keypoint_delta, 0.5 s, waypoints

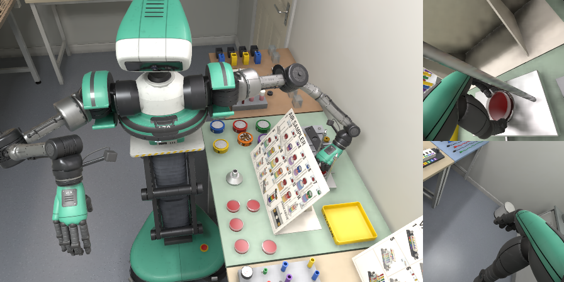R -302 780 436, 0 100 0, 15 0 -99, 96, tips 15 -12 123, 21 106 124, 4 106 125, -13 107 122, -28 104 102. L 491 1149 934, 5 99 -12, 91 0 42, 48, tips 15 -14 124, 23 -78 125, 6 -77 125, -10 -43 56, -22 -42 51. Base. Camera 1188, 1 72 69, 100 -2 0

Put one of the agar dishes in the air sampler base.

R500500500 L499498500505500502497500498t500501500i500499500m500499500r500501500l500500500 B500500500
